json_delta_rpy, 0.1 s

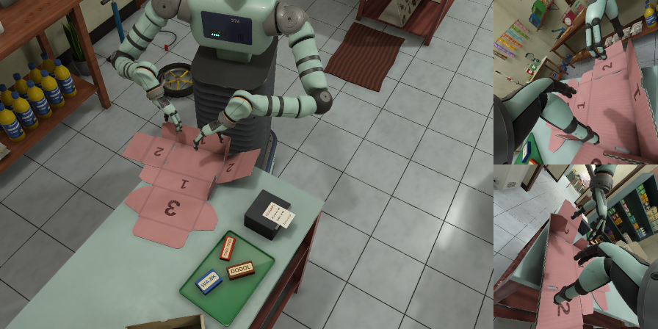R 430 -124 904, 13 11 -99, 57 80 16, 70, tips 13 -3 105, 18 80 106, 4 80 105. L 497 34 920, 8 -9 -99, -56 82 -12, 81, tips 13 8 104, 18 -86 105, 3 -87 105. Base. Camera 1463 382 2180, -58 -13 -80, -23 97 2

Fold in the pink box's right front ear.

{"right": {"position": {"x": -18.5, "y": -14.0, "z": -1.3}, "rotation": {"roll": 1.6, "pitch": -1.6, "yaw": 0.0}, "grip": 0.82, "thumb": {"thumb_x": -0.1, "thumb_y": 3.6, "thumb_z": 2.4}, "index": {"index_x": 0.0, "index_y": -4.2, "index_z": 1.2}, "middle": {"middle_x": 0.0, "middle_y": -2.9, "middle_z": 0.0}}, "left": {"position": {"x": 4.9, "y": -9.1, "z": -1.8}, "rotation": {"roll": 1.3, "pitch": 1.3, "yaw": -2.6}}}
